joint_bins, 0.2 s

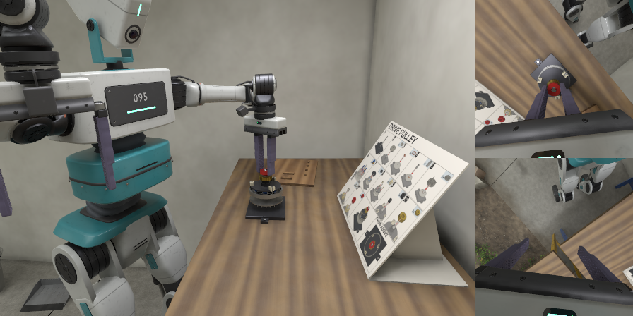R joints 138 76 -108 121 -64 109 -106, 320 -339 1100, 0 0 -100, 44 90 0, 128. L joints 80 56 -73 118 -91 100 -44, 397 237 956, 0 0 -100, -97 26 0, 32. Torso joints 364. Camera 765 -570 1273, -48 83 -30, 87 49 -5

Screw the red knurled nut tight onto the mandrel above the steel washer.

128 127 128 127 129 129 128 255 133 129 123 128 130 126 38 44 127
